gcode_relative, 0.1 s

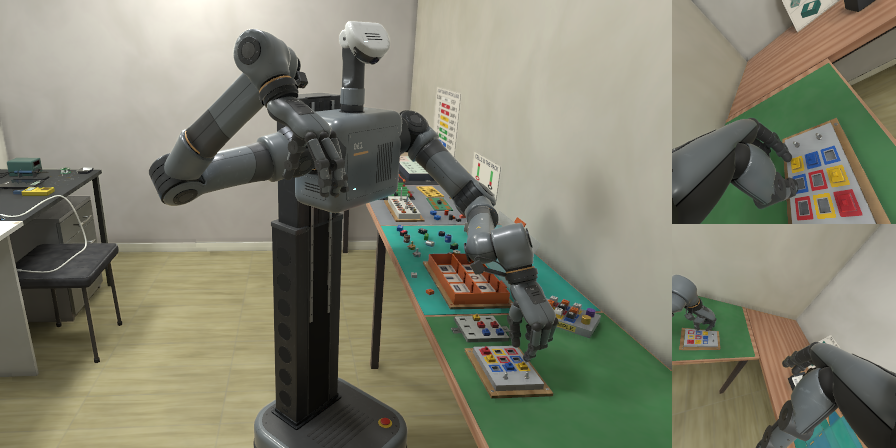R 353 -459 434, 0 0 -100, 100 0 0, 96, tips 17 -13 122, 29 106 123, 6 107 125, -18 107 121. L 623 -100 60, -8 7 -99, -91 39 10, 12, tips 17 -28 124, 26 -69 127, 6 -44 75, -13 -40 66. Base. Camera 918 -1036 644, -62 71 -34, 74 67 2

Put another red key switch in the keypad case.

T2 G91 G1 X0.0 Y0.0 Z0.0 A0.0 B0.0 C0.0 S9.7
T2 M100 (index) 0.1 1.3 -0.7
